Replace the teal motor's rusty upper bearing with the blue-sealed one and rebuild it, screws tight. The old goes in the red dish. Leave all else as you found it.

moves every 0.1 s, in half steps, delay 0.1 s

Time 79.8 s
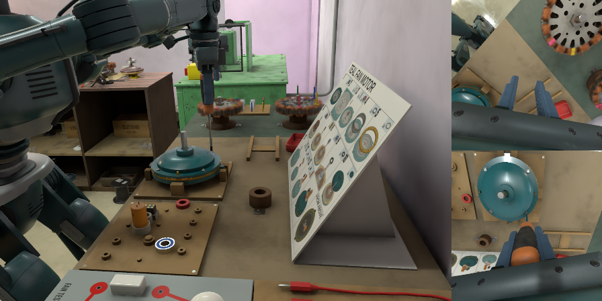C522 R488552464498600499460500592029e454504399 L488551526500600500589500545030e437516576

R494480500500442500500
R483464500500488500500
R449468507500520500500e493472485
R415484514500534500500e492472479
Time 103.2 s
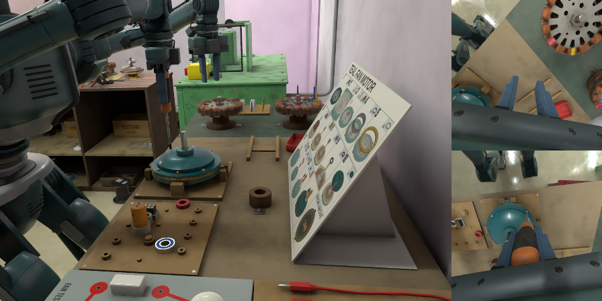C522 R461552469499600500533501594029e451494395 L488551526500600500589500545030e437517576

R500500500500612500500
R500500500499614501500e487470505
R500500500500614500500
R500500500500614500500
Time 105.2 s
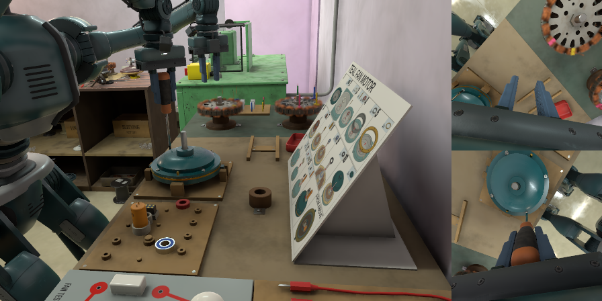C522 R461552468500600499411499455029e429464411 L488551526500600500589500545030e437516576

Re506504497
hold
hold
R500504500500452500500
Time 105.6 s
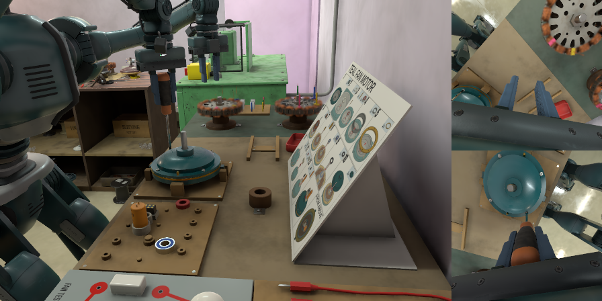C522 R461552468500600499409499459029e429464411 L488551526500600500589500545030e437516576

R500504500501406501500
R500504500501386501500
R500504500501384501500
R500504500501382501500
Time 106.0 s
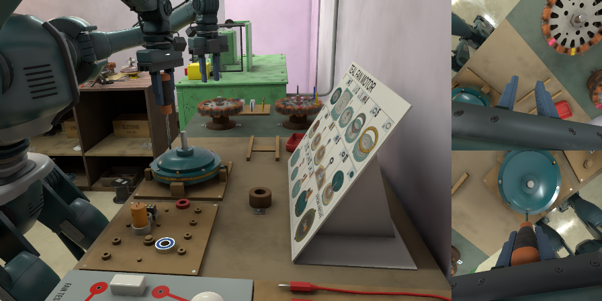C522 R461553469500600498470498405029e436470405 L488551526500600500589500545030e437516576

R501504499501382501500
R501502499501384501500
R500502500501384501500
R500502500501384501500e524534481
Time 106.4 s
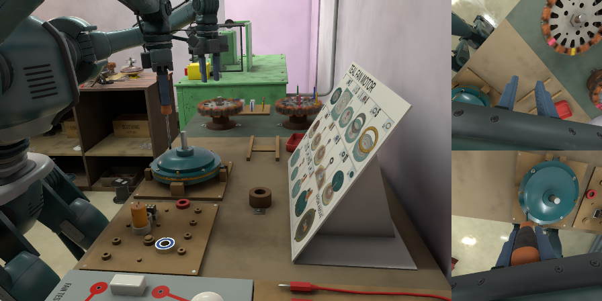C522 R461553469500600499542499409029e442477400 L488551526500600500589500545030e437516576

R501502499501384501500
R501502499501384501500
R503502500503384500500
R503502500503386500500
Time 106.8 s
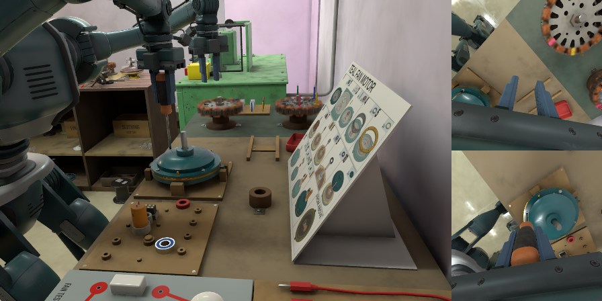C522 R461553468500600499596500471029e447485397 L488551526500600500589500545030e437517576

R501502501501386499500e515530490
R501502501501384499500
R501502501503384500500
R503502500501384501500
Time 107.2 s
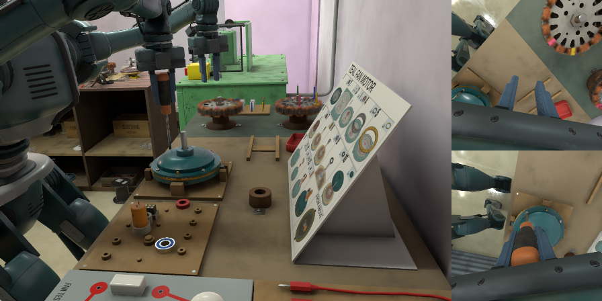C522 R461553468500600499586501551029e450491396 L488551526500600500589500545030e437516576

R503502500503384500500
R501502499503386500500e508522494
R503502500503386500500
R501500501503384500500
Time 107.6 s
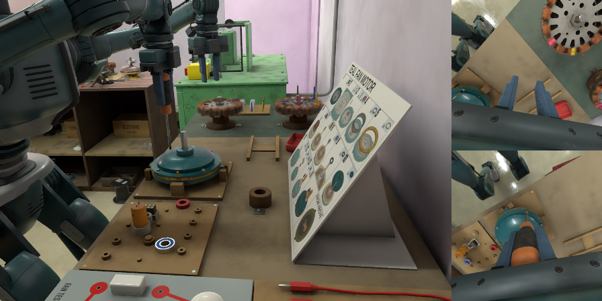C522 R461553468499600499509501600029e452496395 L488551526500600500589500545030e437517576

R501498501501394499500
R501494501501442499500
R501490501501498499500
R501492501500556500500
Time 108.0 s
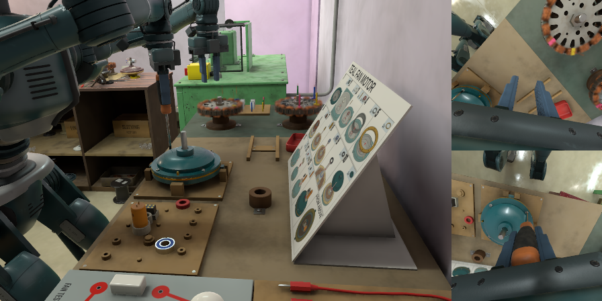C522 R461552469500600499481501598029e453499395 L488551526500600500589500545030e437517576

R500496500500594500500
R500500500500610500500e490472499
R499500499500612500500
R499498499500614500500
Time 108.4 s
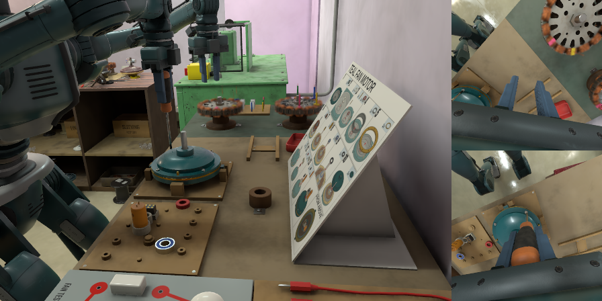C522 R461551469500600499557501582029e451494395 L488551526500600500589500545030e437517576

R500500500500614500500
R503500500500614500500
R500500500500612500500e486468506
R500500500500612500500
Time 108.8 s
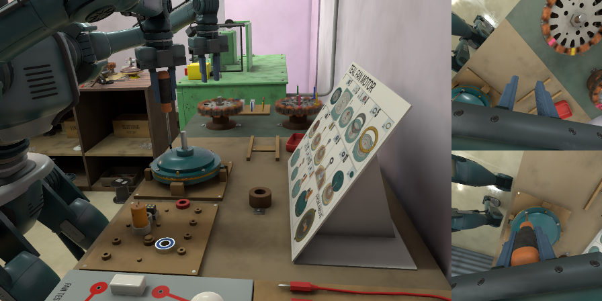C522 R461551468500600500599500512029e448488396 L488551526500600500589500545030e437516576

R500500500500614500500
R500500500500614500500e481466512
R500500500500612500500
R499498501500612500500
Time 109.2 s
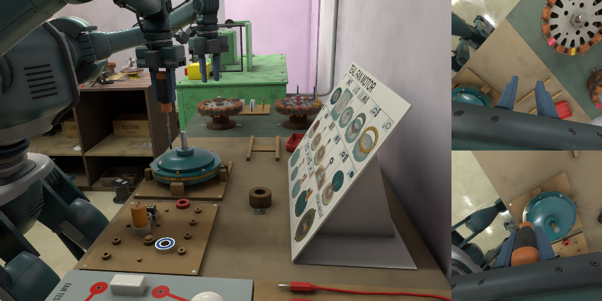C522 R462552468500600500582500443029e444481398 L488551526500600500589500545030e437517576

R499500501499614501500
R500500500499614501500
R501500499499614499500e471462522
R500500500499612499500
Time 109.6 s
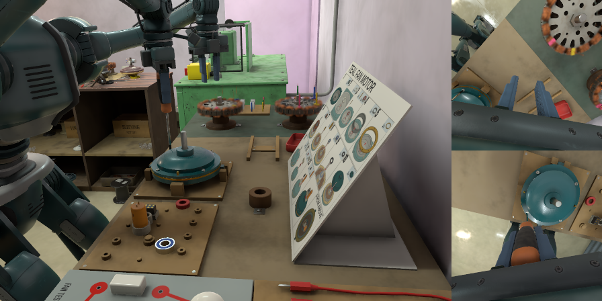C522 R462552468500600499501499400029e440474401 L488551526500600500589500545030e437516576

R497500500499612499500
R500500500500612500500
R500500500500614500500
R500500500500614500500
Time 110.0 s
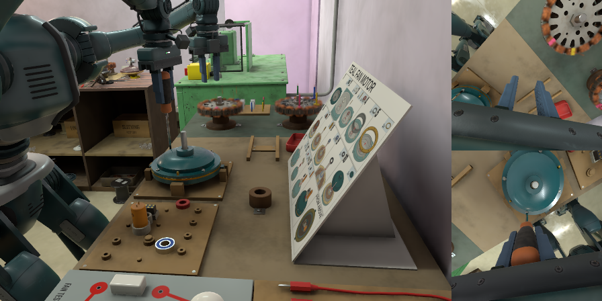C522 R461552469500600499426499432029e433467407 L488551526500600500589500545030e437516576

R499502499497606500500e464472535
R499506499499576501500
R500508500500542500500
R500508500500516500500
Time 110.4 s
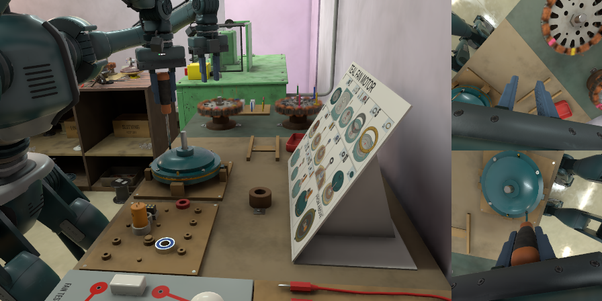C522 R461552468500600499404499473029e428464412 L488551526500600500589500545030e437516576

hold
hold
R500506500500456500500
R500504500501412501500
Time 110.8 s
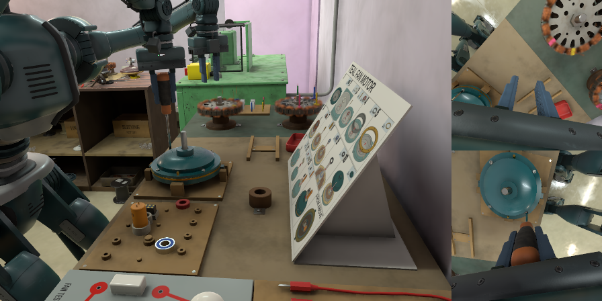C522 R461552469500600498407499464029e429464412 L488551526500600500589500545030e437516576

R501504499501394501500
R500504500501392501500
R500504500501390501500
R500504500501390501500
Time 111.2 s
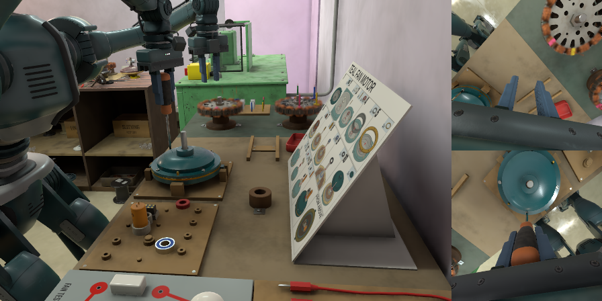C522 R461552469500600498458498409029e436470405 L488551526500600500589500545030e437516576

R501504499501392501500
R501504499501392501500
R501504499501390501500
R501502499501390501500e522532482
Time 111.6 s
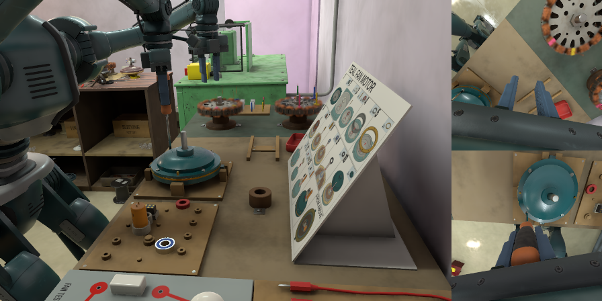C522 R461553468500600499544499410029e442477401 L488551526500600500589500545030e437516576

R501502499503390500500
R500502500503392500500
R501502501500392500500
R501502501500392500500
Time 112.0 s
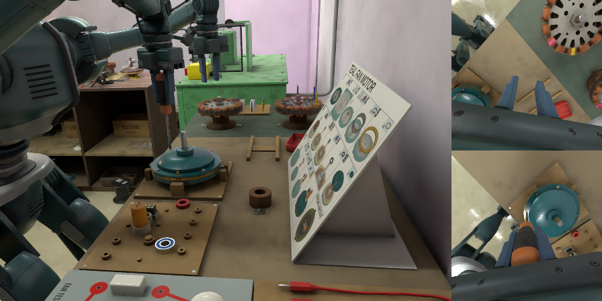C522 R461553469500600499594500467029e446483398 L488551526500600500589500545030e437517576

R503502500501392501500
R503502500503390500500e515530490
R503502500503390500500
R501502499503392500500
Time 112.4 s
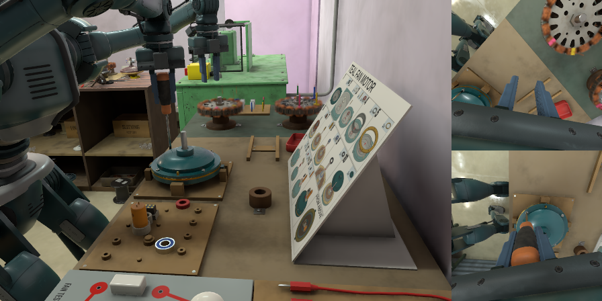C522 R461553468499600499590501543029e449489396 L488551526500600500589500545030e437516576

R503502500501392501500
R501502501500392500500
R500502500501392499500
R500502500503392500500e507520496
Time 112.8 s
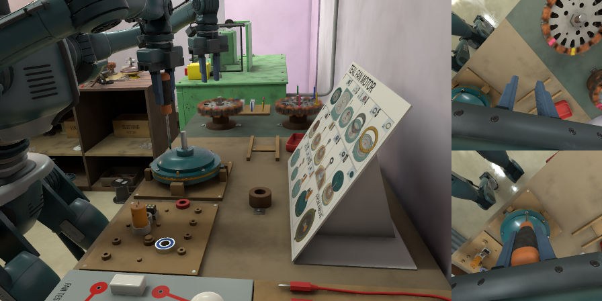C522 R461553469499600499542501591029e451495395 L488551526500600500589500545030e437516576

R503502500501392501500
R503500500501392501500
R501500499503392500500
R501500499503394500500
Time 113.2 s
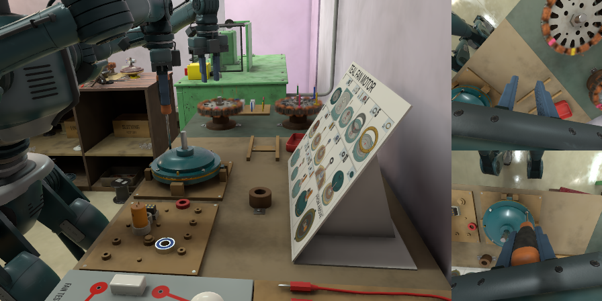C522 R461553468499600499456500590029e453500395 L488551526500600500589500545030e437517576

R500500500501396499500
R500496500501402499500
R500478494500442500500
R498462482500490500500
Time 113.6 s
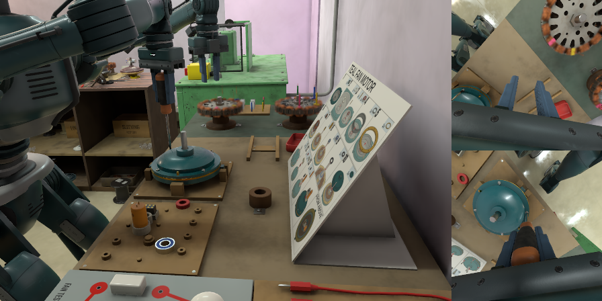C522 R461551468499600499416500555029e454503395 L488551526500600500589500545030e437517576

R493470449500520500500
R486488415500532500500e485484417
R486496399500538500500
R486500401499538499500
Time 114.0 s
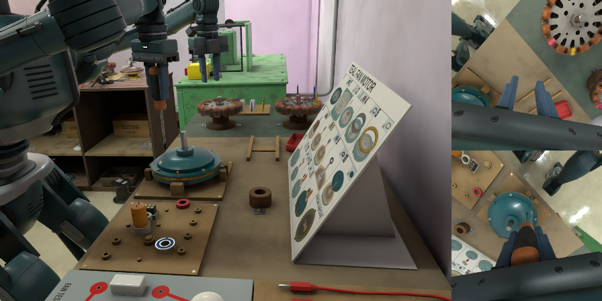C522 R459547450500600500432500573029e451500379 L488551526500600500589500545030e437517576

R490510427499538501500
R493518455499542501500
R497514480499566501500
R498506496500592500500e491480495
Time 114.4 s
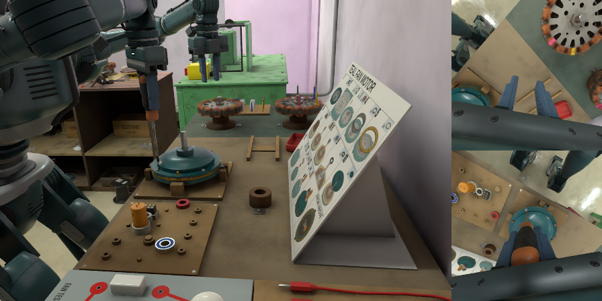C522 R457550441499600499459500591029e447500368 L488551526500600500589500545030e437517576

R500500500500604500500
R500498500500608500500
R500500500500608500500e489472500
R501500501500606500500
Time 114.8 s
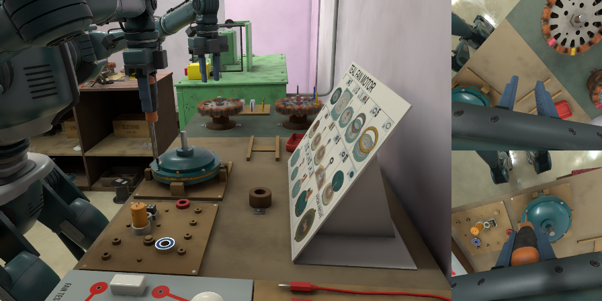C522 R457550441500600499544501590029e445495368 L488551526500600500589500545030e437516576

R500498503500606500500
R500498500500608500500
R500500500500608500500e486468503
R500500500500608500500
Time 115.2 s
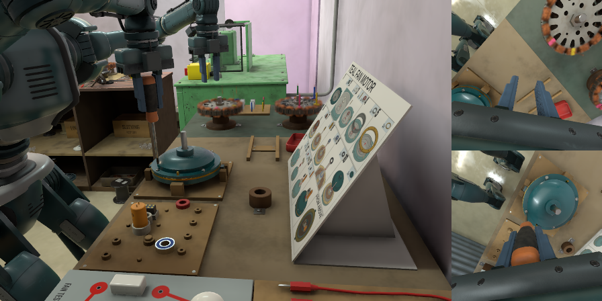C522 R457550442500600500595501531029e443489369 L488551526500600500589500545030e437517576

R500500500500606500500
R500500500500600500500
R500498500500564500500e489478506
R500498500
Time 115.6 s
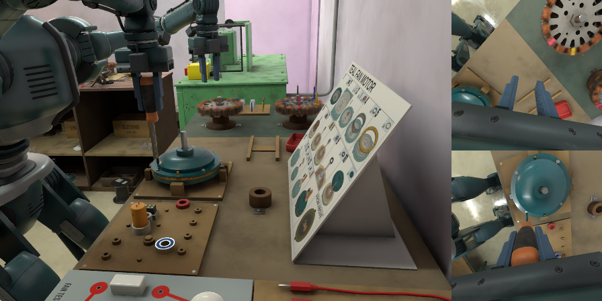C522 R457550442500600500597500476029e440483370 L488551526500600500589500545030e437517576

hold
R500500500500500500500
hold
R500500500500508500500
R500500500500544500500
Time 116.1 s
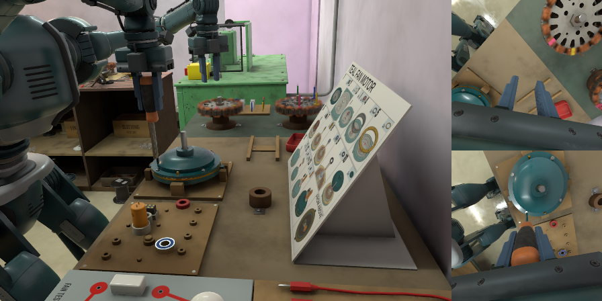C522 R457550442500600500595500469029e440483370 L488551526500600500589500545030e437517576

R500500500500582500500
R500500500499602499500e482464513
R500498500499606499500
R500498500500608500500
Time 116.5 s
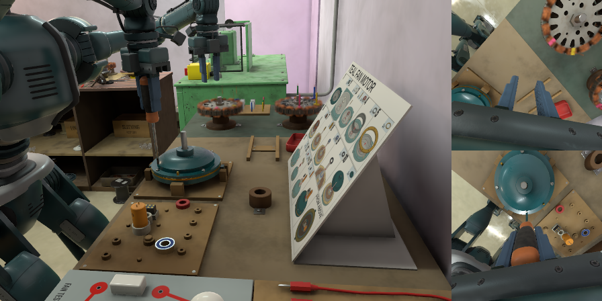C522 R457550442500600499548499412029e437477373 L488551526500600500589500545030e437516576

R500500500500608500500e478464518
R500500500500606500500
R500500500500600500500
R500500500500564500500
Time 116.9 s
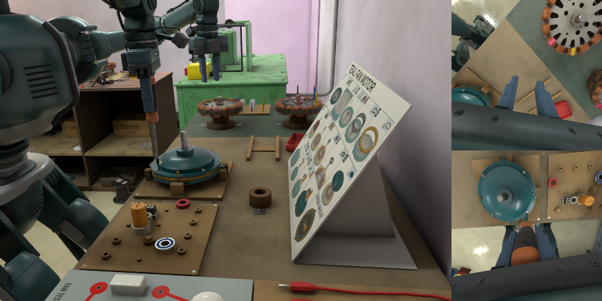C522 R457550441500600499477499403029e432470376 L488551526500600500589500545030e437516576

hold
hold
hold
R497516500500498500500
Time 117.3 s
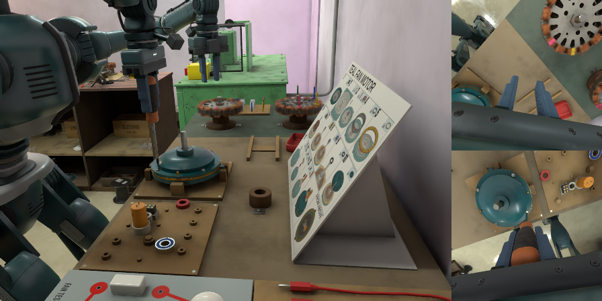C522 R457550442500600499473499404029e432469377 L488551526500600500589500545030e437516576

R496528502500494500500
R496524502500484500500
R500508500500474500500
R500504500500468500500
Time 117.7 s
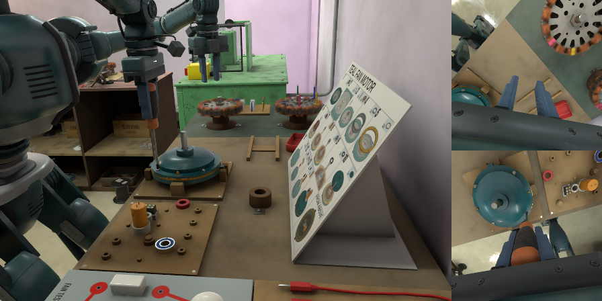C522 R457553442500600499483499401029e433471377 L488551526500600500589500545030e437516576

R500504500501468501500
R500504500501480501500
R500504500500492500500
hold
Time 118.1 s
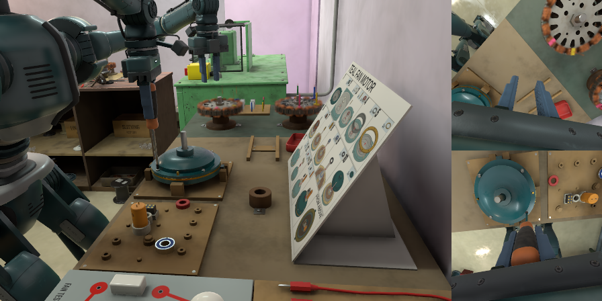C522 R457553442500600499498499400029e435472376 L488551526500600500589500545030e437516576

hold
R500504500501452501500e505512491
R500504500501406501500
R500504500501388501500
